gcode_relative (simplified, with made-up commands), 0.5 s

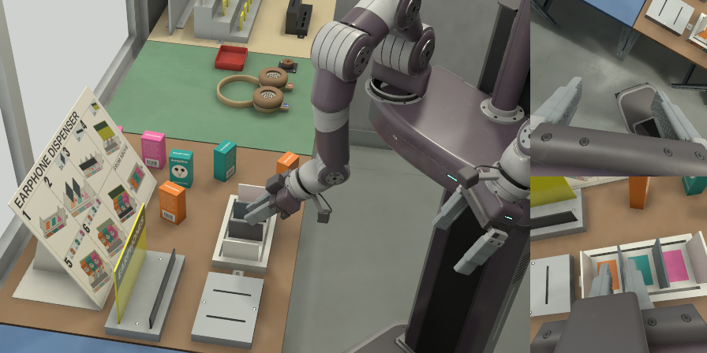R 389 -247 924, 50 -50 -71, -71 -71 0, 22. L 328 204 1163, 38 -21 -90, -48 -88 0, 94. Base. Camera 1106 651 1958, -50 -60 -63, -79 61 5

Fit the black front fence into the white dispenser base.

T1 G91 G1 X42.5 Y3.4 Z8.3 A1.1 B0.9 C18.4 S22.2
T2 G91 G1 X-0.1 Y-0.1 Z0.0
